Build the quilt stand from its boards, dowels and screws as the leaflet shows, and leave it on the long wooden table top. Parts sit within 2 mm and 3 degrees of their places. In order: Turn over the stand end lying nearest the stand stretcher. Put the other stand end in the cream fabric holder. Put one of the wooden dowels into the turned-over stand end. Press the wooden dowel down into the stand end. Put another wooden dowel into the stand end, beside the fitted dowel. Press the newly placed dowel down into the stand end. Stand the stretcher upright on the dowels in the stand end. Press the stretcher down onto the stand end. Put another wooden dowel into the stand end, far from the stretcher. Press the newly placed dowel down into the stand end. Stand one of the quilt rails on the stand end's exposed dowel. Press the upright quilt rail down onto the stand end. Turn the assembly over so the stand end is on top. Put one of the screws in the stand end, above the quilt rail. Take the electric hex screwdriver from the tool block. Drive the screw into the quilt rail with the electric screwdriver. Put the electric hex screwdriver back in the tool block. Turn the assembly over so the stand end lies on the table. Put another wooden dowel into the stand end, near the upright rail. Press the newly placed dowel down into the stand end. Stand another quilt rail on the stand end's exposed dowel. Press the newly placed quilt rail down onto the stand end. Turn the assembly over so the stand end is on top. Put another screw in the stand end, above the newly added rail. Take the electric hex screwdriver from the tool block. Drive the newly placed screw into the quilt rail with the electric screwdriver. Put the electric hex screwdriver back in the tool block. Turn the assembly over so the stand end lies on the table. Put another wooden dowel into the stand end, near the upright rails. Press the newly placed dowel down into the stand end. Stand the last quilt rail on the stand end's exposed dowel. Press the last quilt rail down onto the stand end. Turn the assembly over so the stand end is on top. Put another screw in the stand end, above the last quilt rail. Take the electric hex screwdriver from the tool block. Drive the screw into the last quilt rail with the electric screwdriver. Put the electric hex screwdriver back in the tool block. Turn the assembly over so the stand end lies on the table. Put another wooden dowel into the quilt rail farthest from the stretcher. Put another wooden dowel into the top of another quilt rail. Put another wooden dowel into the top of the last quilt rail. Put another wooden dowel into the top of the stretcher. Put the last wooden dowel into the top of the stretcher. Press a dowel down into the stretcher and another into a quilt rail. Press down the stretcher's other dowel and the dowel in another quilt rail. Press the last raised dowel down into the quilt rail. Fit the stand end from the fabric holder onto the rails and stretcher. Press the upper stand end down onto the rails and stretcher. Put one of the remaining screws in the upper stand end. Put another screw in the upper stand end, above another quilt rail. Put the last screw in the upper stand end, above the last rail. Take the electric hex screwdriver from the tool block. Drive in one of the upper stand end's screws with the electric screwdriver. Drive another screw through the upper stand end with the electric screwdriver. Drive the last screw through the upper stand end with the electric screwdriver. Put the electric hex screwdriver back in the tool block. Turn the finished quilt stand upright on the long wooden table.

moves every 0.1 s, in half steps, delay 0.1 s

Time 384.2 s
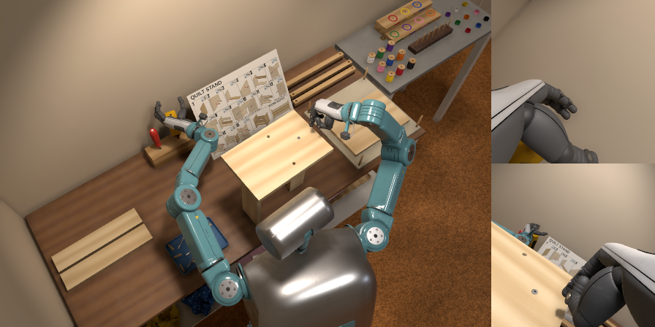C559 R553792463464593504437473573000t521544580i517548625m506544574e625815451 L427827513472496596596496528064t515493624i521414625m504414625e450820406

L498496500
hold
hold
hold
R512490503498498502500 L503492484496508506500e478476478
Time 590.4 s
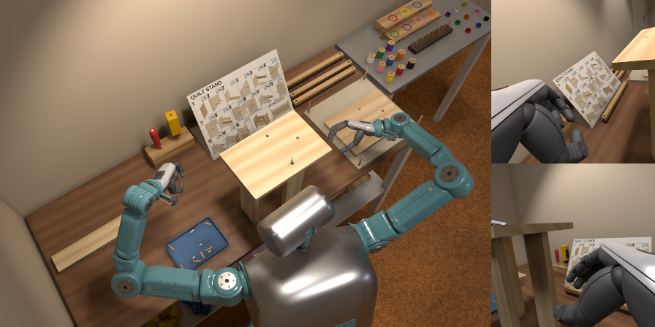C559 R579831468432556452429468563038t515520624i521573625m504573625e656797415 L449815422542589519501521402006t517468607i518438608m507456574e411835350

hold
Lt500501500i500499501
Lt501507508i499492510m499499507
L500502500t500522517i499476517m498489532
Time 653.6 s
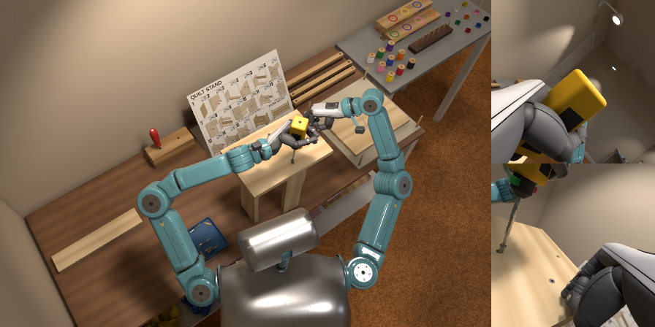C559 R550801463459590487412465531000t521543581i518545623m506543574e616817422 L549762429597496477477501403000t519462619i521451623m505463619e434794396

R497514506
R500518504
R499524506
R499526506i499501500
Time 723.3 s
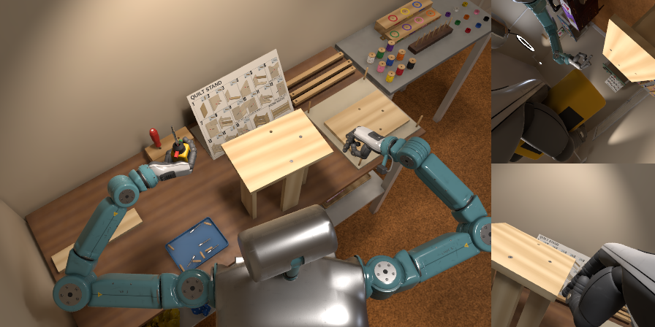C559 R581792436455589511457468584000t521544580i517547624m506543574e660785361 L466754422532500595405500532000t520462619i521451623m505464618e393784332

B497502440
Lt503478491m500502498 B497501443
L500498500 B497501453
B498501470
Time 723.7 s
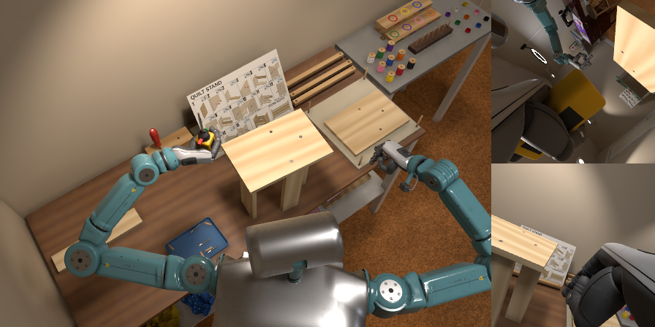C559 R600792424458589518472468590000t521544580i517547624m506543574e664785337 L483754430547500588412500547000t520462619i521451623m505464618e396784354

B500501488
hold
hold
hold
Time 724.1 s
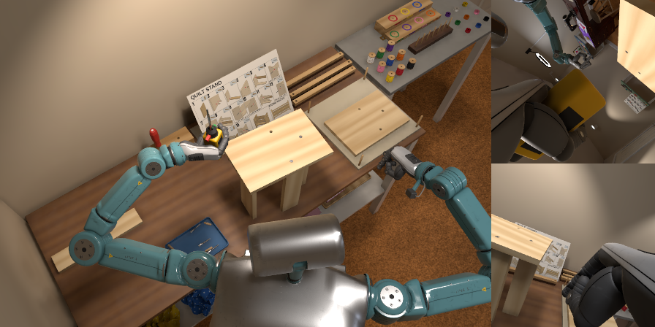C559 R601792423458589519474468591000t521544580i517547624m506543574e664785334 L485754431549500587413500549000t520462619i521451623m505464617e397784356

hold
hold
Lm500501500
hold
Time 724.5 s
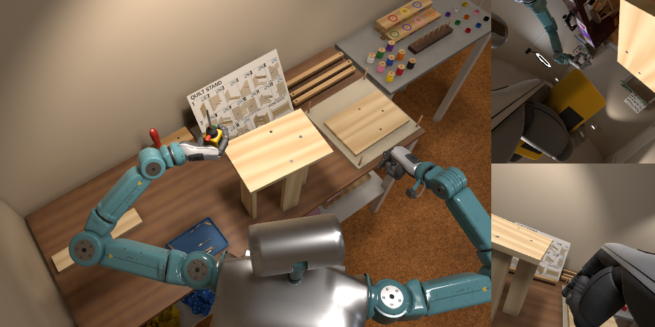C559 R602792422458589519474468591000t521544580i517547624m506543574e664785335 L485754431549500587413500549000t520462619i521451623m505464618e397784356

hold
R500502500 L500500500
R500510500e500518504 L500508502e500508500
R500524502e501540510 L502524504e500520500
R500540502e501554510 L502538504e500530498
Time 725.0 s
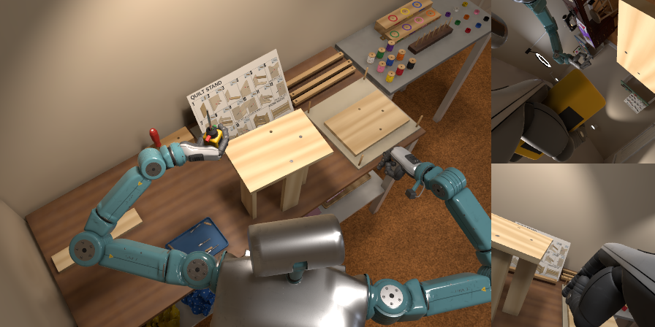C559 R602794423458589519474468591000t521544580i517547624m506543574e664788335 L485756431549500587413500549000t520462619i521451623m505464618e397786356

R502546502e501554508 L500544504e499532494
R500540500e501546506 L500538500e501530492
R500536500e501542506 L498538498498500502500e501528494
R502536500498500500500e501542506 L498536498e500530496
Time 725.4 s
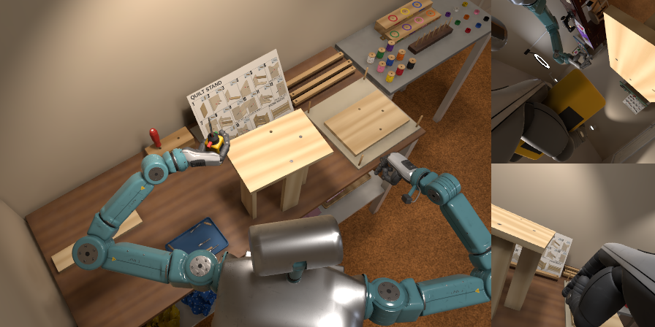C559 R602803423458589519474468591000t521544580i517547624m506543574e665799337 L485765432549501587413500549000t520462619i521451623m505464618e397792355

R502532500e501540508 L500530500e500528498
R500530500e501538506 L502528500e500526498
R500530500e504536504 L500530500e500526498
R500536500e504542504 L498536500e501528494
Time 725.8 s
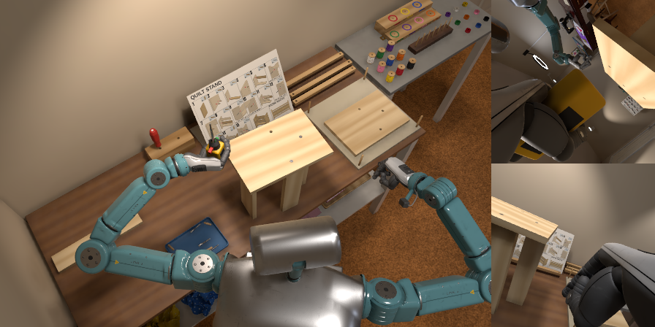C559 R602810423458589518474469591000t521544580i517547624m506543574e665807338 L485772432549501587413500549000t520462619i521451623m505464618e397798355

R500538500e503546506 L500538500e501530494
R500542500e503550506 L500540498e501530492
R500538498e503550506 L500538498e501528490
R498534498502500500500e503550508 L498534496e503526490
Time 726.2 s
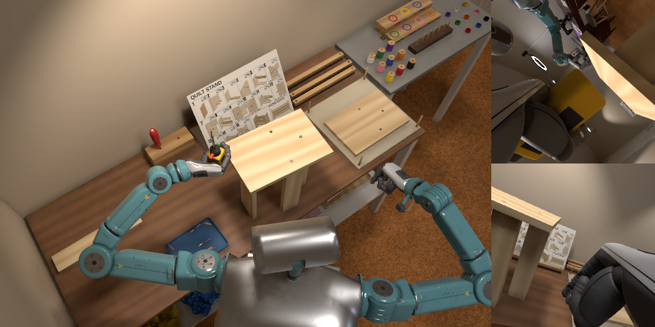C559 R602819423458589518474469591000t521544580i517547624m506543574e666817339 L485781432549501587413500549000t520462619i521451623m505464618e397804353

R498526496e503550512 L499526494e505524492
Re501536512 L500512496500500500500e503510490
R500500498 L500502496e503496492
Le500494496
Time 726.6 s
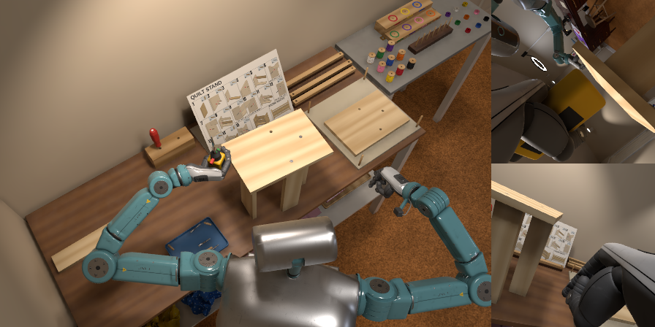C559 R602821423458589519474468591000t521544580i517547624m506543574e666824341 L485784431549500587413500549000t520462619i521451623m505464618e398807351

hold
hold
hold
L493498511499500490500
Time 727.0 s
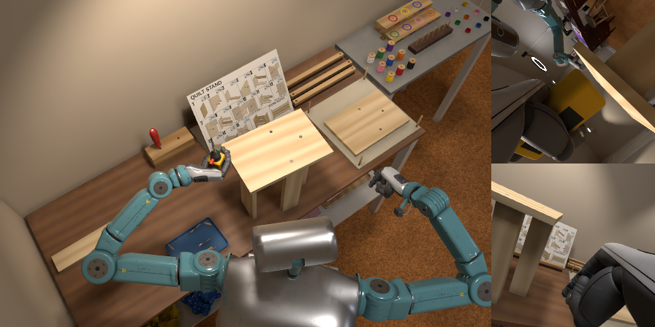C559 R602821423458589519474468591000t521544580i517547624m506543574e666824341 L485784431549500587413500549000t520462619i521451623m505464618e398807351

L486496523500502478500
L475496536499502466500
L470496542498502456500
L464498547496500449500
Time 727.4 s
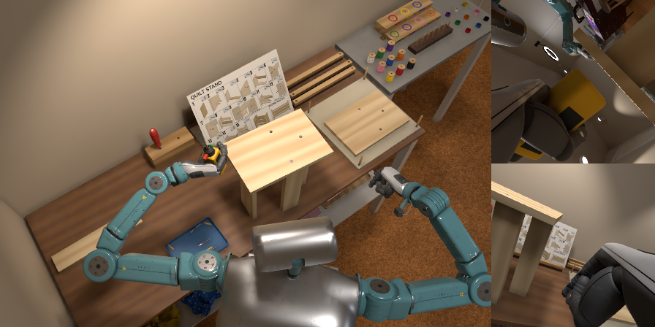C559 R602821422458589519474468591000t521544580i517547624m506543574e666824341 L481782437549489587416521550000t520462619i521451623m505464618e397813353

L463498553497500446500
L463500557497500444500
L463504557497500444500
L463502555497500442500
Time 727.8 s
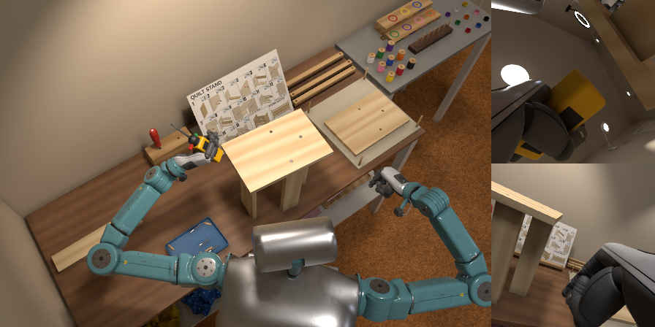C559 R602821423458589519474468591000t521544580i517547624m506543574e666824341 L473782449542473587431553550000t520462619i521451623m505464618e397818360

L461500555497500442500
L463500555497500442500
L463502555497500444500
L463502557497498444500
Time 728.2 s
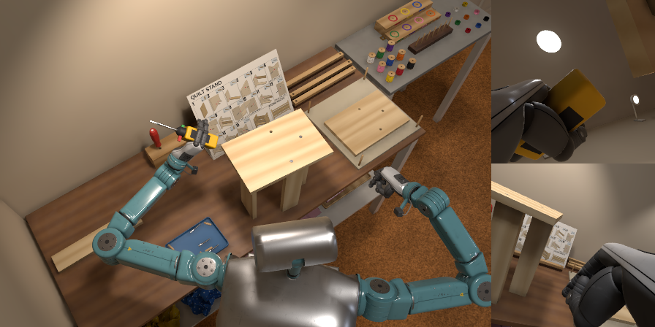C559 R602821422458589519474468591000t521544580i517547624m506543574e666824341 L463782462526458587463579549000t520462619i521451623m505464618e400818371

L463498553497500442500
L465498555497500442500
L465498555497500442500
L465498555497500442500
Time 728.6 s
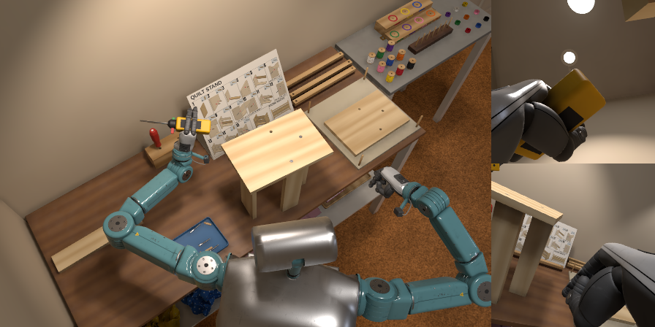C559 R602821422458589519474468591000t521544580i517547624m506543574e666824341 L456782472509454588494588547000t520462619i521451623m505464618e405819385

L466496551497502442500e537504561
L466494551497502442500e539502558
L467496551497502444500e541502556
L465494553497502442500
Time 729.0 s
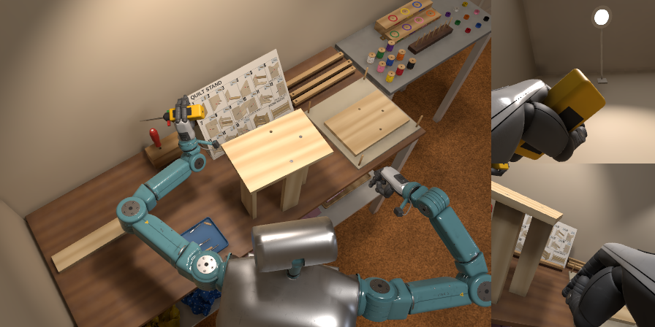C559 R602821422458589519474468591000t521544580i517547624m506543574e666823341 L447782484491455589531584545000t520462619i521451623m505464618e413820397

L463494555497500442500
L463492555497500442500
L466492551499502442500t502479491m500502498
L466492551499502442500
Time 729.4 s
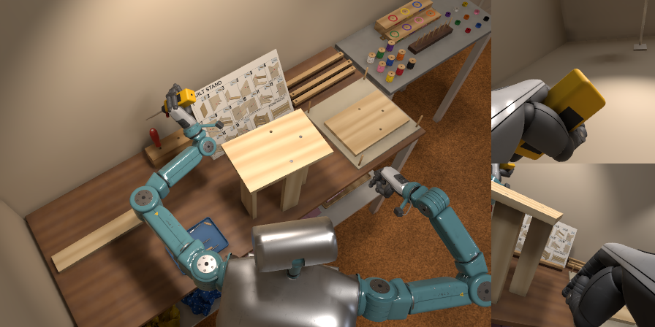C559 R602821422458589519474468591000t521544580i517547624m506543574e666824341 L438782497472466590565562544000t519462619i521451623m505464618e423821407

L464496551499502442500
L468518547498502448500
L472546542498502454500e542528526
L475574534499502460500e538552519
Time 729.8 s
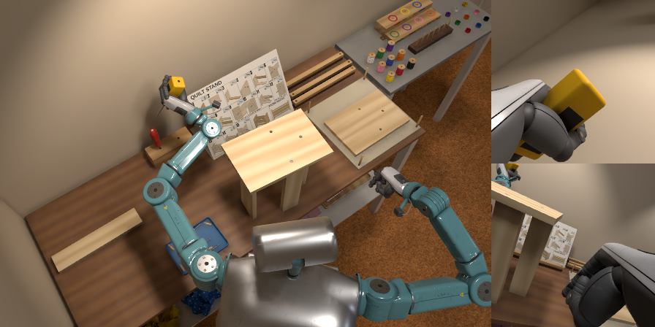C559 R602821422458589519474468591000t521544580i517547624m506543574e666824341 L432787505464477590582538543000t519462618i521451623m505465617e432823414

L479594530499502466500e537566511
L480604528499500470500e536560507
L480604528499500470500e538552507
L478602528499500468500e538544507
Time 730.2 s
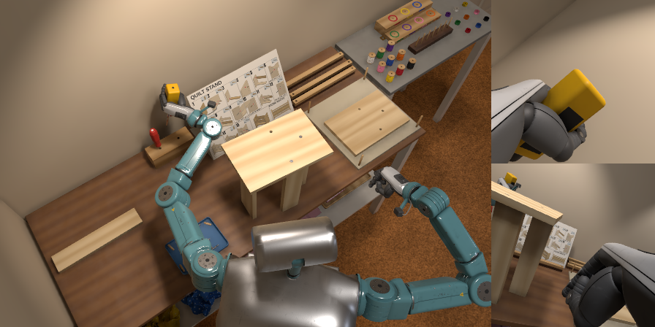C559 R602821422458589519474468591000t521544580i517547624m506543574e666824341 L427809512460487591589518542000t519462618i521451623m505465617e440836416

L481600529499502470500m500501500e538540505
L486588523498502476500e534532503
L489572517498500482500e526522502
L493550509497500490500
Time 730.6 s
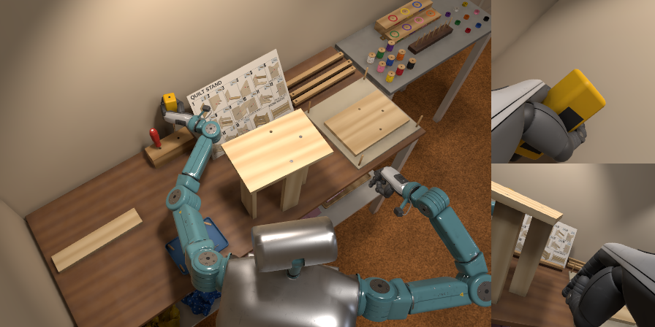C559 R602821423458589519474468591000t521544580i517547624m506543574e666824341 L423829517459494591591502541000t519462618i521451623m505464618e447843417

L496532504499500494500
L498514500
hold
L502498500498500500500
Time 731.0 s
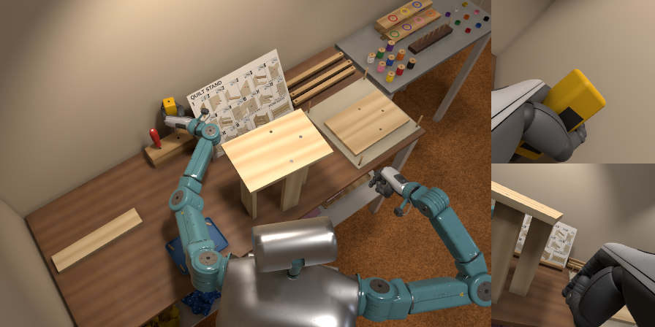C559 R602821422458589519474468591000t521544580i517547624m506543574e666824341 L423833517459495591591500541000t519462618i521451623m505464618e448844417

hold
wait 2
L500500498500500498500
L502502498
L502502498500500498500
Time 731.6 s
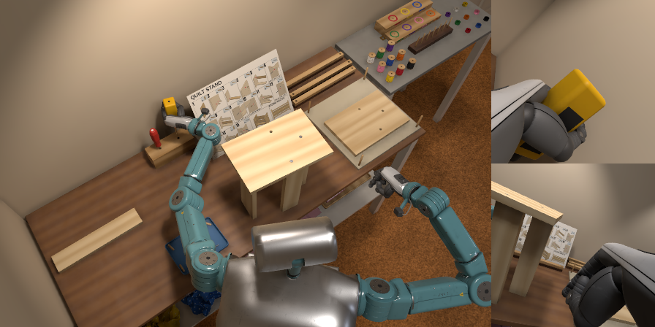C559 R602821423458589519474468591000t521544580i517547624m506543574e666824341 L423833517459496591591499541000t519462618i521451623m505464618e448844417

L502502498500500498500
L502502498
L500502498500500498500
hold
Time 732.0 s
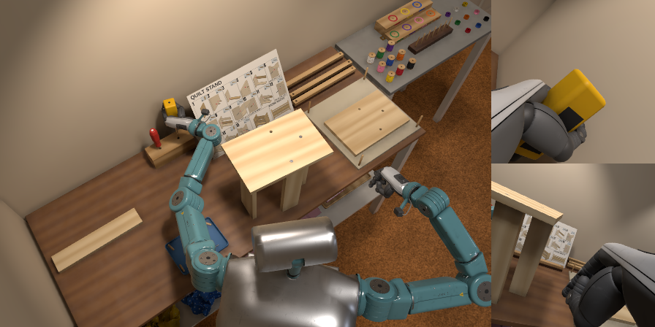C559 R602821423458589519474468591000t521544580i517547624m506543574e666824341 L423834517459496591591498541000t519462618i521451623m505464618e448845416

L500498500
hold
L502498498500500500500
Lt504479492
hold
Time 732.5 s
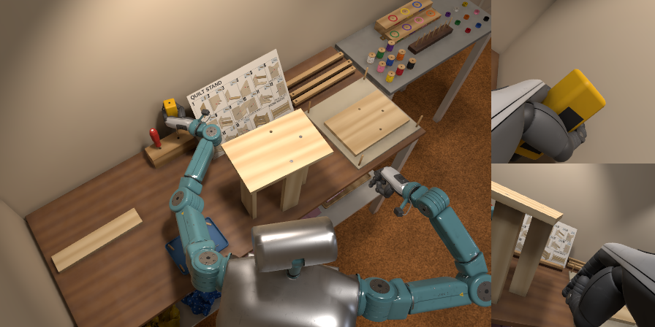C559 R602821423458589519474468591000t521544580i517547624m506543574e666824341 L424834517459495591591498541000t519462618i521451623m505464618e448845416

L498498500
L498498502
L500498500500500500500
L500498500
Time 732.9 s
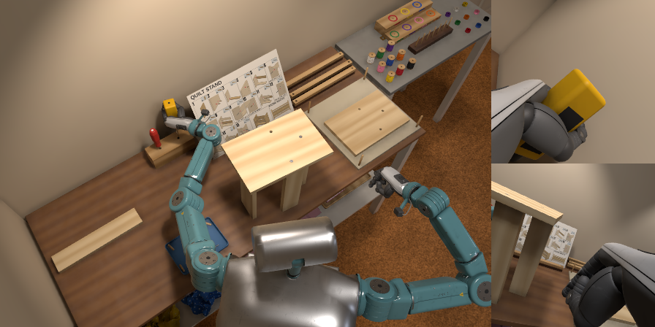C559 R602821423458589519474468591000t521544580i517547624m506543574e666824341 L423834517458495591591498542000t519462619i521451623m505464618e448845416

L502498500500500502500
hold
hold
L502498500500500500500
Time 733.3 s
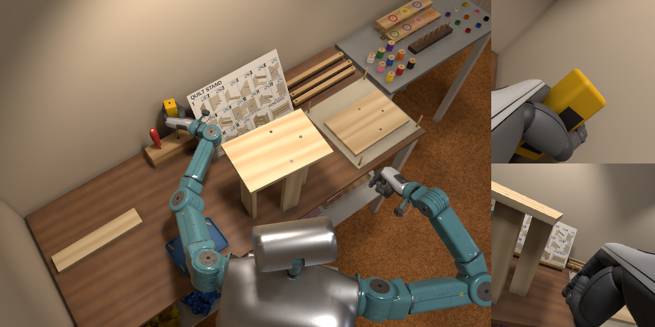C559 R602821423458589519474468591000t521544580i517547624m506543574e666824341 L424834517458494591591499542000t519462619i521451623m505464618e448845416

hold
hold
L500498498
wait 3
L498502498
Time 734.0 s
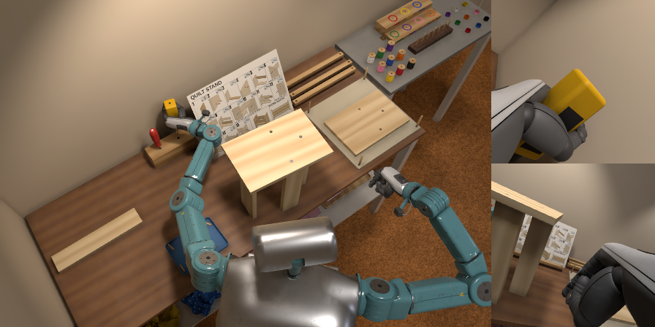C559 R602821423458589519474468591000t521544580i517547624m506543574e666824341 L424834517458494591591499542000t519462619i521451623m505464618e448845416

L498506498498500500500
L498508500
L500510500
L502510500
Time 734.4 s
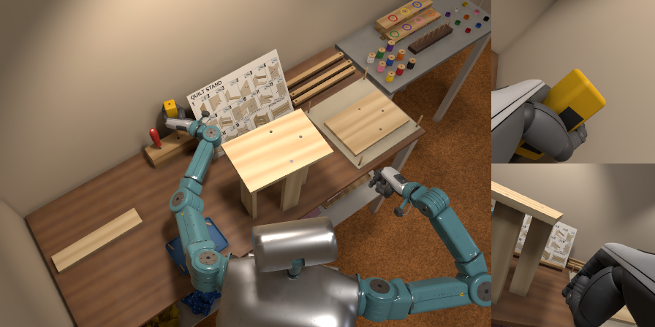C559 R602821423458589519474468591000t521544580i517547624m506543574e666824341 L423836516458494591591499542000t519462619i521451623m505464618e448846416

L502510500
L500510500
L500512500
L500512500
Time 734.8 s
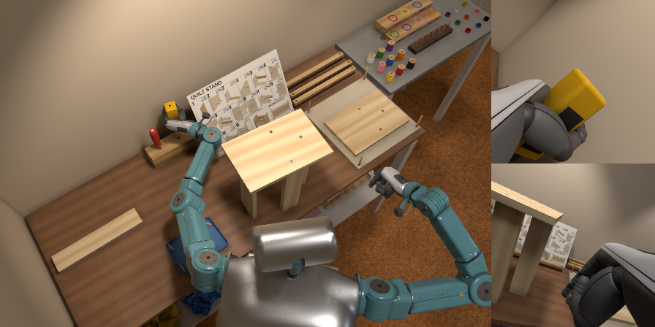C559 R602821423458589519474468591000t521544580i517547624m506543574e666824341 L423838516459494591591499542000t519462619i521451623m505464618e449847416

L500510500
L500506500
hold
hold
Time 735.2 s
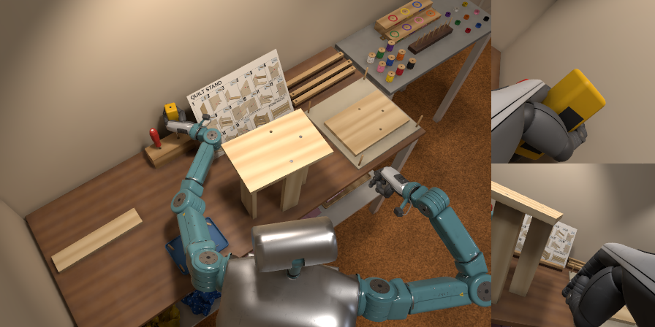C559 R602821423458589519474468591000t521544580i517547624m506543574e666824341 L423840517459494591591499542000t519462619i521451623m505464618e449847416

L500500498
L500506500498500498500
L500514500
L502520500
L500524500
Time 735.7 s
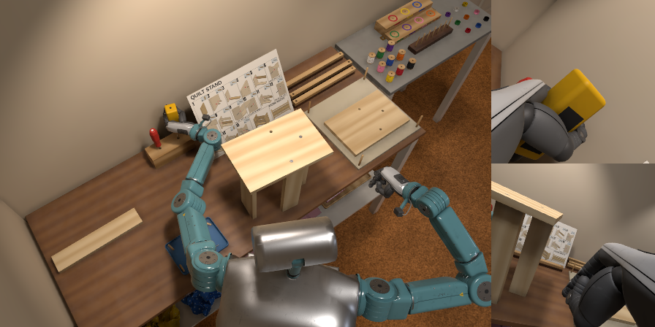C559 R602821423458589519474468591000t521544580i517547624m506543574e666824341 L423842516458495591591498541000t519462619i521451623m505464618e450848416

L500526500
L500536502
L500546502
L502526500
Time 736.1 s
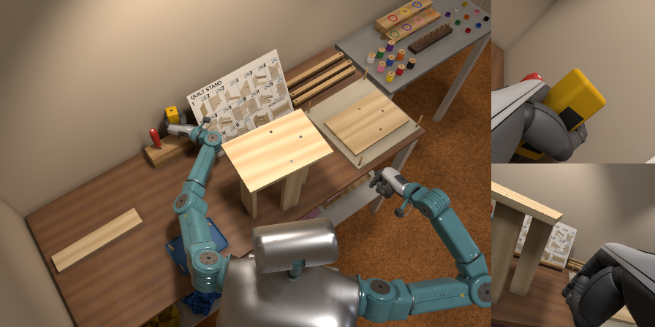C559 R601822423458589519474468591000t521544580i517547624m506543574e666824341 L423848517458495591591499542000t520462619i521451623m505464618e451850415

L502516498
L500514500
hold
L502502500
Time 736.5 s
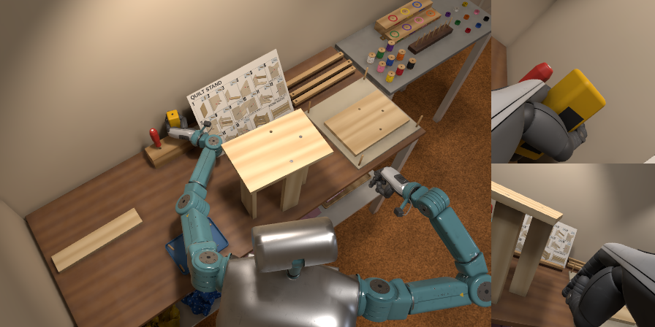C559 R602821423458589519474468591000t521544580i517547624m506543574e666824341 L423852517458495591591499542000t519462619i521451623m505464618e453851415

hold
hold
hold
L500498500500500500500t502489496i499513494m500501499
Lt501500500i500501500m500501500
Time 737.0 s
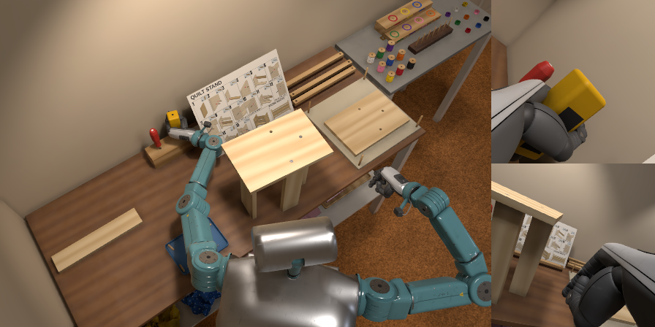C559 R602821423458589519474468591000t521544580i517547624m506543574e666824341 L423852517459494591591499541000t519462619i520451623m505464618e453851415

Lt500501500i501499500m500499500
Lt500501500i501499500m500498500
Lt500501500i500500499m500497500
Lt500502500i500498499m500495501
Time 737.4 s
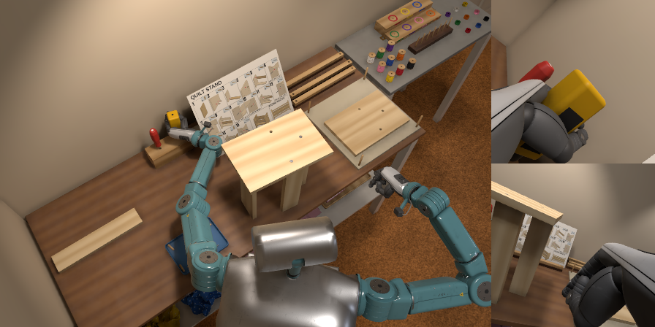C559 R602821423458589519474468591000t521544580i517547624m506543574e666824341 L423852517459494591591499541000t519466619i521447623m505462618e453851415

Lt498512504i501487501m500478506
Lt497521504i501477501m500469506
Lt497527504i500470501m500469505
Lt498528500i500473499m499474502
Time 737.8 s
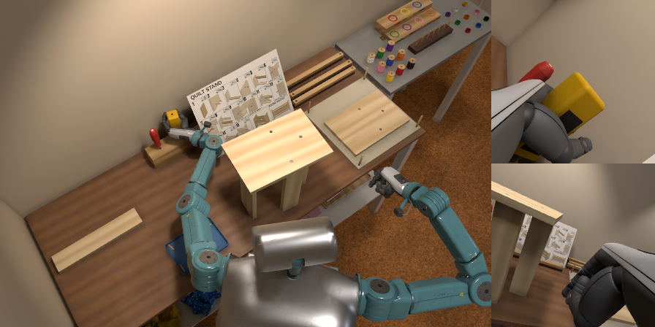C559 R602821422458589519474468591000t521544580i517547624m506543574e666824341 L423852517459494591591499541042t516485624i521425625m505433624e453851415

L500502500t499514500i500487500m499481501
Lt500502500i500498501
Lt500495501
Lt500494501
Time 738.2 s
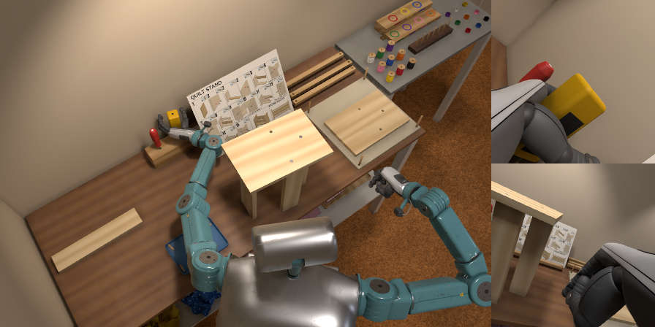C559 R602821422458589519474468591000t521544580i517547624m506543574e666824341 L423852517458494591591499542068t515496624i521413625m504414625e453851415

Lt500495500
Lt500497500
hold
hold
L505502490
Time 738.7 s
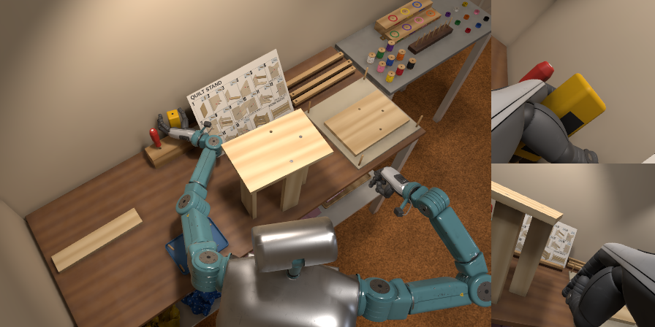C559 R602821422458589519474468591000t521544580i517547624m506543574e666824341 L424852516458494591591499542064t515493624i521414625m504414625e453851415

L510500481e477508488
L508484481
L505464486
L503450492
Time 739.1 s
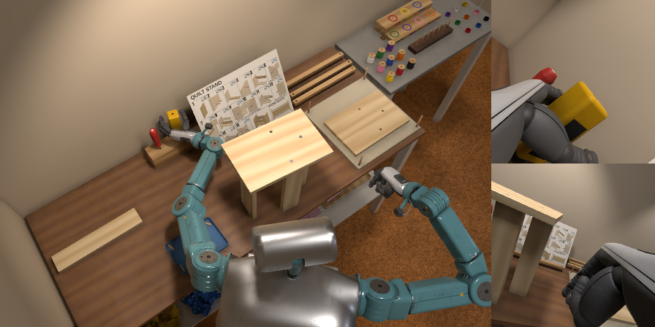C559 R602821422458589519473468591000t521544580i517547624m506543574e666824341 L425849513459495591591499541064t515493624i521414625m504414625e448852413

L500440496
L498434498
L498434498
L500442498
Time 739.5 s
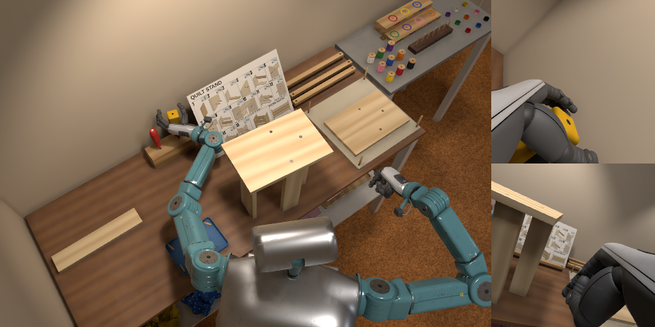C559 R602821422458589519474468591000t521544580i517547624m506543574e666824341 L425836513459495591591499541064t515493624i521414625m504414625e445848414

L500452500e492478505
L500466500
L500478500
L500490500
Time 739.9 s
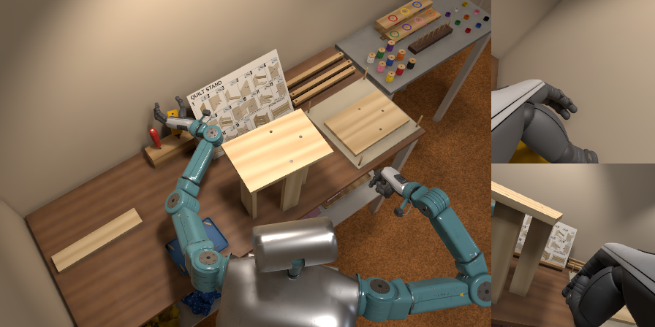C559 R602821422458589519474468591000t521544580i517547624m506543574e666824341 L425828512459495591591499541064t515493624i521414625m504414625e444845415

hold
hold
hold
R500494498 L502492500502500500500e514510499
R498478498e495500508 L502474498e547522494
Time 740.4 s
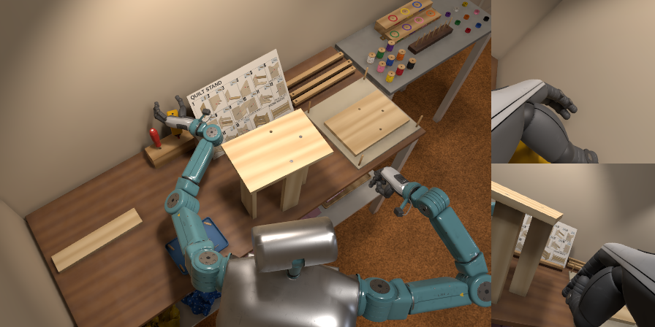C559 R602821422458589519473468591000t521544580i517547624m506543574e666823341 L425827513459494591591499541064t515493624i521414625m504414625e445846415

R498462498502500500500e491494515 L500458496e573514490
R500456498e489486513 L498456496e583494489
R502462500e489482511 L498464500e583480491
R502476502498500500500e491492511 L500482502e577484497
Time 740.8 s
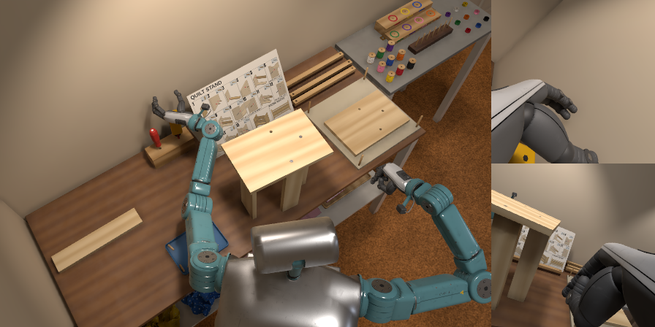C559 R602812422458589520474467591000t521544580i517547624m506543574e664821344 L425817512459494591591498541064t515493624i521414625m504414625e461845413

R502494504e493502511 L502498504e558494499
L500504502e530502501
L498500500
hold
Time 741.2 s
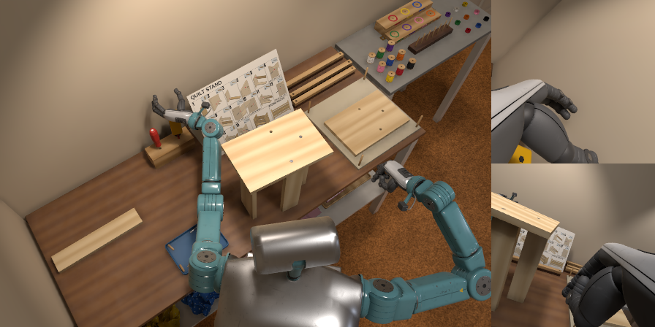C559 R602812422458589519473468591000t521544580i517547624m506543574e663822345 L425818513459494591591499541064t515493624i521414625m504414625e469845413

hold
hold
B501497505
B504491514
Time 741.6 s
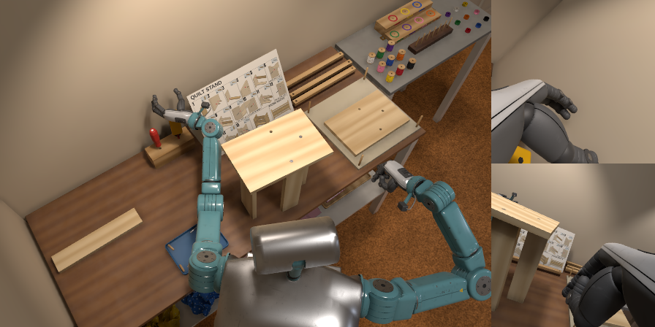C559 R601812423458589519473468591000t521544580i517547624m506543574e663821346 L424818512458494591591498542064t515493624i521414625m504414625e469845412

B507484525
B510477536
B513470547
B516464556
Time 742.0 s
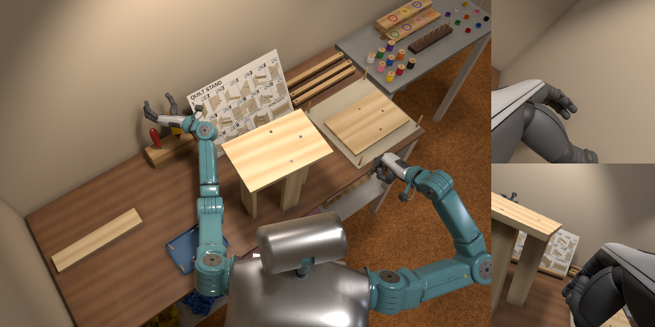C559 R600812432456589514464468588000t521544580i517547624m506543574e669821362 L415818503449494586586498551064t515493624i521414625m504414625e469845408

B518460563
B520457569
B522454574
B523452577
